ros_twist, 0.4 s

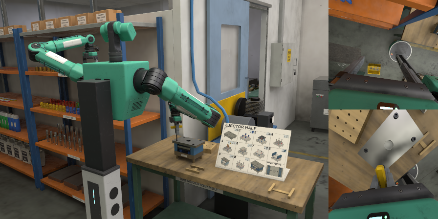R 504 -93 195, 4 -3 -100, -64 -77 0, 15. L 301 505 642, 0 0 -100, 0 -100 0, 110. Base. Camera -1069 -1122 773, 79 57 -22, 58 -82 -4

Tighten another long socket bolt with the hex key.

right_twist: {linear: {x: 0.001, y: 0.002, z: 0.008}, angular: {x: 0.00, y: 0.01, z: 0.29}}
right_gripper: {position: 0.000}
left_twist: {linear: {x: 0.000, y: 0.000, z: 0.000}, angular: {x: 0.00, y: 0.00, z: 0.00}}
left_gripper: {position: 0.110}
cmd_vel: {linear: {x: 0.000, y: 0.000}, angular: {z: 0.000}}
